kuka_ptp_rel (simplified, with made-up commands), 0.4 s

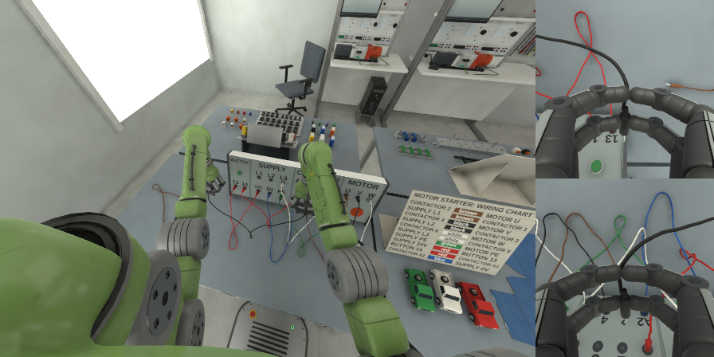R joints -23 -1 83 25 110 159 42, 477 -32 1065, -16 -7 -98, -2 100 -7, 0, tips 19 -9 130, 18 5 129, -18 11 130, -18 -12 131. L joints 21 -11 90 29 60 -151 -49, 470 356 1068, -10 0 -99, 0 100 0, 0, tips 18 11 130, 18 -3 131, -18 -10 134, -18 11 133. Torso joints 830. Base. Head 14 50. Camera 108 22 1672, 62 16 -77, 25 -97 0

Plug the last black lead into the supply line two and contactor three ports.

R: PTP_REL {A1 6.03, A2 7.17, A3 -4.83, A4 -5.39, A5 -0.37, A6 -1.72, A7 -4.99}
L: PTP_REL {A1 -13.94, A2 7.29, A3 -2.01, A4 -9.94, A5 -1.27, A6 2.96, A7 11.52}
